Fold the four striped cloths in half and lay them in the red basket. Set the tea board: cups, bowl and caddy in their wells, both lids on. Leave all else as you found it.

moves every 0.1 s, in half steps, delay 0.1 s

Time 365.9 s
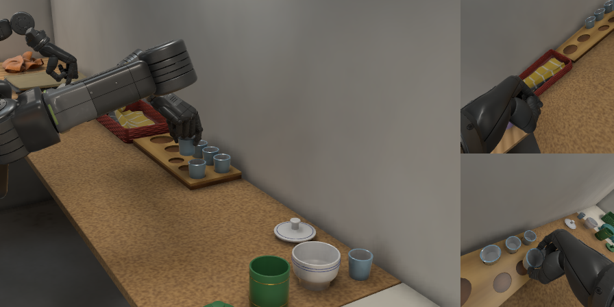C521 R471634602509598518589500455024t515520624i515572625m507545563r490543556l478542550e468567531 L374617689504599490406500467000t521456581i517452625m506457574r490460566l478461560e281588655

R498542502
R503524495
hold
hold
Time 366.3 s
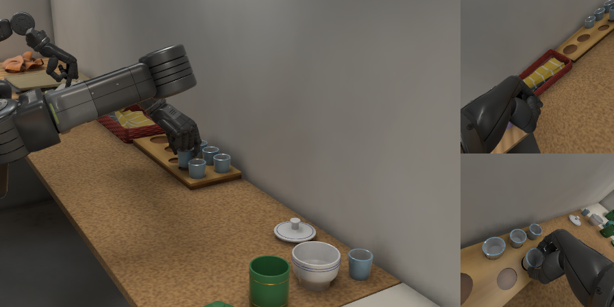C521 R471639601509598518589500455024t515520624i515572625m507545563r490543556l478542550e468570533 L374617689504599490406500467000t521456581i517452625m506457574r490460566l478461560e281588655

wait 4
R501498496
hold
R503498497
hold
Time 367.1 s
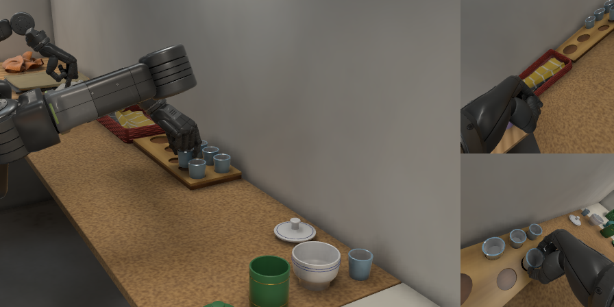C521 R471639601509598519589500455024t515520624i515572625m507545563r490543556l478542550e468570533 L374617689504599490406500467000t521456581i517452625m506457574r490460566l478461560e281588655

hold
hold
R498500498
R497506497
R497510497
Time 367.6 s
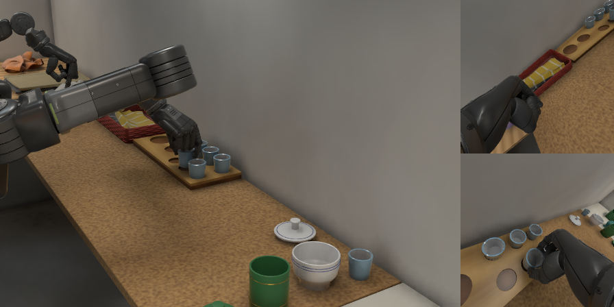C521 R471639601509598519589500455024t515520624i515572625m507545563r490543556l478542550e468571533 L374617689504599490406500467000t521456581i517452625m506457574r490460566l478461560e281588655

R497510497
R498510498
R498510498
R500512498
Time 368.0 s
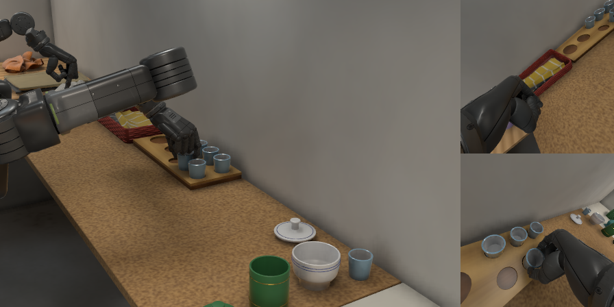C521 R471642601509598519589500455024t515520624i515572625m507545563r490543556l478542550e468572533 L374617689504599490406500467000t521456581i517452625m506457574r490460566l478461560e281588655

R500508498
hold
R500498498
hold
hold
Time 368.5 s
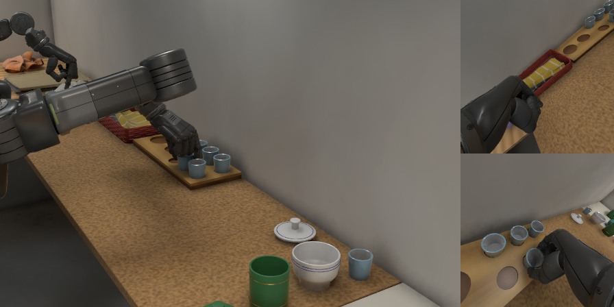C521 R471642601509598519589500455024t515520624i515572625m507545563r490543556l478542550e468572533 L374617689504599490406500467000t521456581i517452625m506457574r490460566l478461560e281588656

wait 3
Rt500507499i500493499
Rt500501500i500499500
Rt500499500i500501500
Rt500499500i500501500
R499498496t500498500i500502500
Rt500497500i500502500
Rt500494500i500507500m500499503r500499502l500499502
R500498498m500499506r500499503l500499503
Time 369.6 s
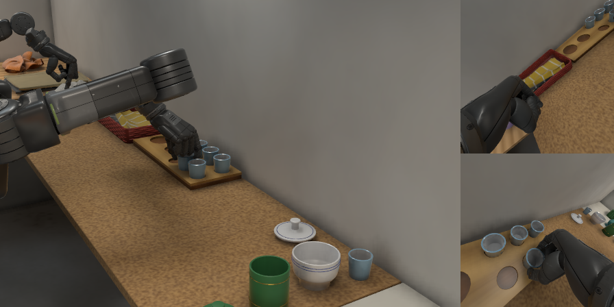C521 R471642601509598519589500455031t515515624i515577625m507545563r490542556l478542551e468572533 L374617689504599490406500467000t521456581i517452625m506457574r490460566l478461560e281588655

Rt500497500r500498507l501498506
Rm499500506l501499503
Rm499500506r500500503
Rr500500502l500500502
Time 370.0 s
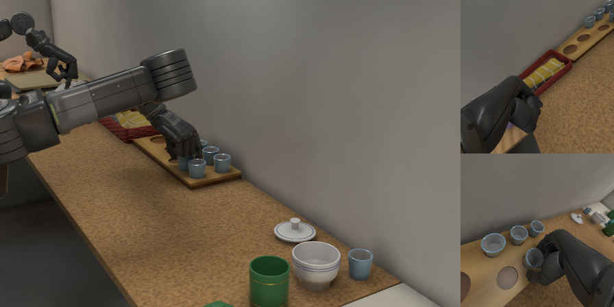C521 R471642601509598519589500455035t515512624i515581625m506544570r490540562l478540556e468572533 L374617689504599490406500467000t521456581i517452625m506457574r490460566l478461560e281588655

Rr500500502
hold
Rr500500502l500500502
Rt500499500i500502500
R500482498l501500501
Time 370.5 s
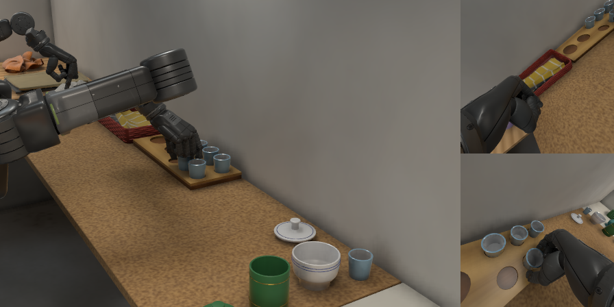C521 R471642601509598519589500455036t515512624i515582625m506544574r490540566l478540559e468572533 L374617689504599490406500467000t521456581i517452625m506457574r490460566l478461560e281588655

R501462496500498498500
R508446483t500499500l501499501
R516444465
R530458447
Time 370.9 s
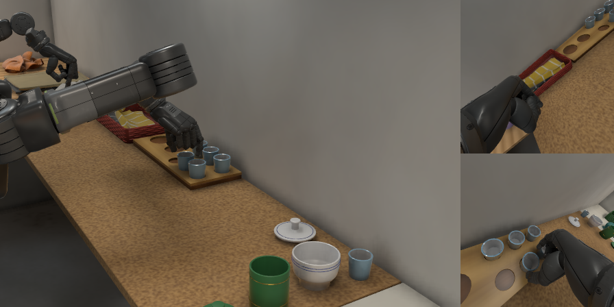C521 R473633598510598519590500456038t515511624i515583625m506544574r490540566l479539560e469568529 L374617689504599490406500467000t521456581i517452625m506457574r490460566l478461560e281588655

R542476434500502500500
R549490427
R552494426500504500500
R553494428500506500500
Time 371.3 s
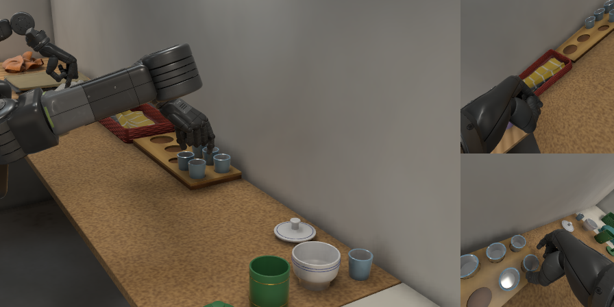C521 R481631586510598519589500454038t515511624i515583625m506544574r490540566l479539560e472567514 L374617689504599490406500467000t521456581i517452625m506457574r490460566l478461560e281588655

R556494426500506500500
R556494426500506500500
R556496424500506500500e500508428
R558496427500508500500e497508432
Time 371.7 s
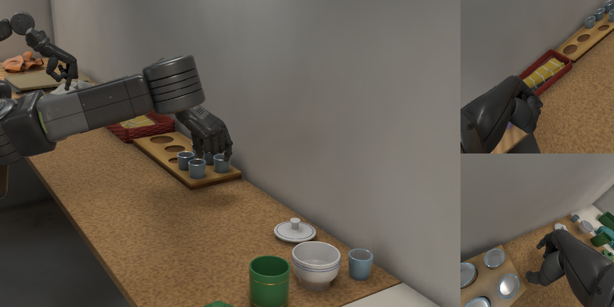C521 R493630570511598518587500450038t515511624i515583625m506544574r490540566l479539560e473569498 L374617689504599490406500467000t521456581i517452625m506457574r490460566l478461560e281588655

R559496427500508500500e495510433
R560498425500508500500
R560496425500508498500
R560496423498508500500
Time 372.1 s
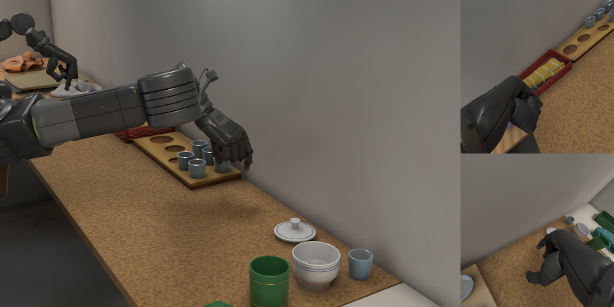C521 R505630556512598518584500446038t515511624i515583625m506544574r490540566l479539560e472572485 L374617689504599490406500467000t521456581i517452625m506457574r490460566l478461560e281588656

R560496425498508500500
R558498427500506500500
R556498424500506498500
R554498424
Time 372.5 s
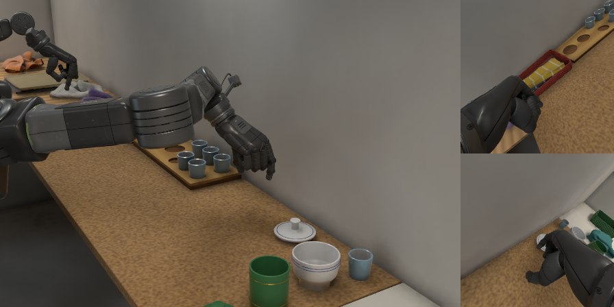C521 R515630543512598517582500443038t515511624i515583625m506544574r490540566l479539560e469577473 L374617689504599490406500467000t521456581i517452625m506457574r490460566l478461560e281588656

R554498424e480514452
R554498424e480516452
R552496424
R551498419
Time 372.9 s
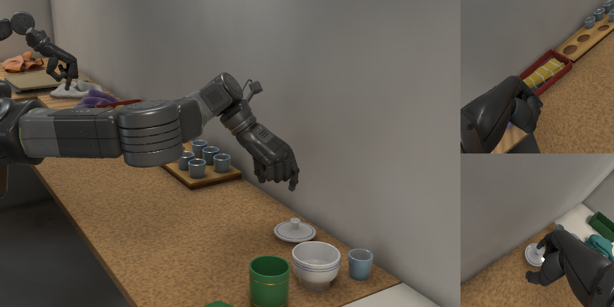C521 R528630527512598517582500442038t515511624i515583625m506544574r490540566l479539560e466581463 L374617689504599490406500467000t521456581i517452625m506457574r490460566l478461560e281588655

R549498419
R548498416
R548498414
R548498414
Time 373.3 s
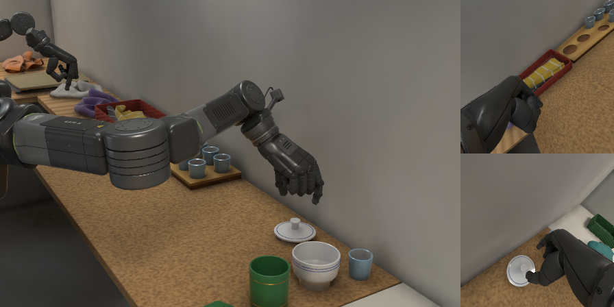C521 R536630512512598517582500442038t515511624i515583625m506544574r490540566l479539560e461586456 L375617689503599490406500467000t521456581i517452625m506457574r490460566l478461560e281588656

R548500416
R547500418
R547502420
R545502426
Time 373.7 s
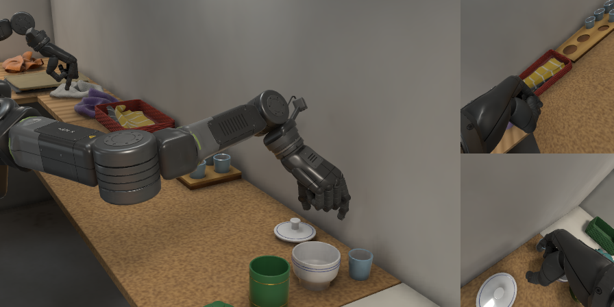C521 R547631495512598517582500442038t515511624i515583625m506544574r490540566l479539560e459589452 L375617689503599490406500467000t521456581i517452625m506457574r490460566l478461560e281588656

R545502430
R543508438
R542518442
R535530455
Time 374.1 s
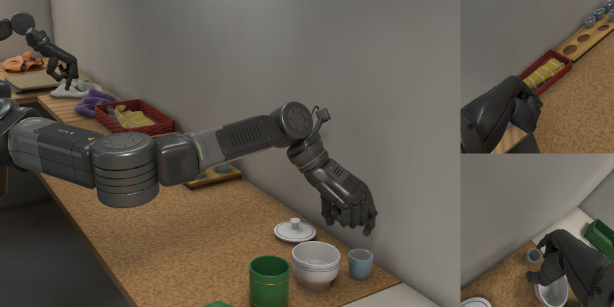C521 R555633484512598517582500442038t515511624i515583625m506544574r490540566l479539560e459589452 L375617689503599490406500467000t521456581i517452625m506457574r490460566l478461560e281588656

R526534467
R514524483
hold
hold
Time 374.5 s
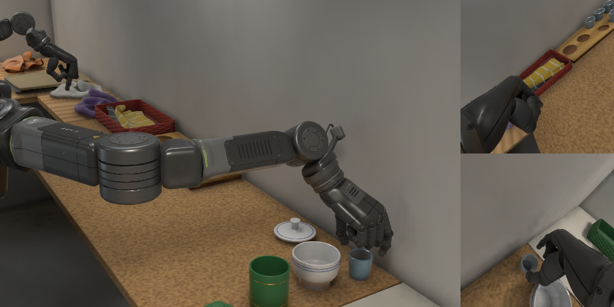C521 R559638479512598517582500442038t515511624i515583625m506544574r490540566l479539560e460589453 L375617689503599490406500467000t521456581i517452625m506457574r490460566l478461560e281588656

hold
hold
R498498500
R496498501
R495498503
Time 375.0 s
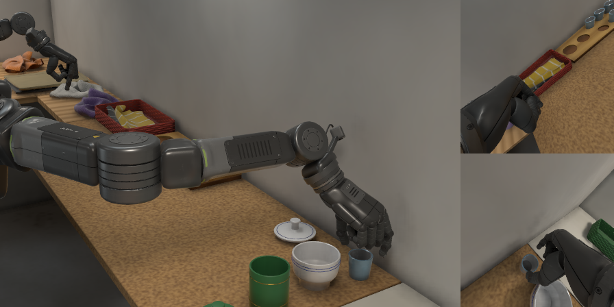C521 R559638480513598517581499442038t515511624i515583625m506544574r490540566l479539560e460589453 L375617689503599490406500467000t521456581i517452625m506457574r490460566l478461560e281588656

hold
hold
hold
R496510499
R496526499500502502500
